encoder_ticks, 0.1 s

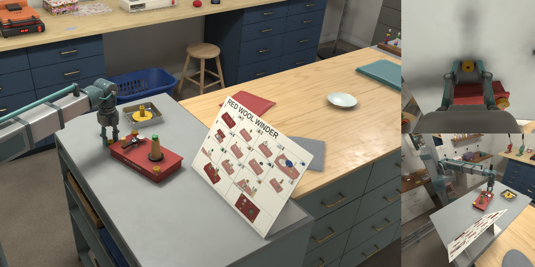R joints 48 90 104 104 0 -90 -80, 497 -495 19, 0 0 -100, 53 -85 0, 35. Torso joints 635. Base. Camera -911 -515 986, 80 -20 -56, -22 -98 4
2593,3074,104,104,2047,1021,1138,35,635,0,0,2048

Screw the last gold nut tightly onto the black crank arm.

2593,3073,104,104,2047,1021,1138,15,635,0,0,2048
